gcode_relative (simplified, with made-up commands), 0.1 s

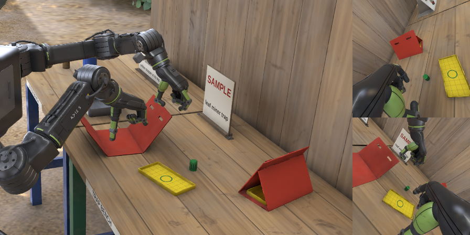R 501 -31 188, 8 11 -99, 59 79 14, 70, tips 15 -11 123, 15 104 124, 6 44 74, -10 40 66, -22 39 60. L 579 179 175, -2 -3 -100, -97 24 1, 29, tips 16 -17 107, 16 -77 107, 6 -43 74, -10 -40 66, -22 -39 60. Base. Camera 842 -1347 823, -15 91 -40, 98 19 7

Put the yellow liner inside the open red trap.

T1 G91 G1 X9.6 Y-9.4 Z-2.4 A-0.6 B0.4 C0.0 S69.2
T2 G91 G1 X10.1 Y-4.3 Z-11.3 A0.3 B-0.1 C2.7 S28.9
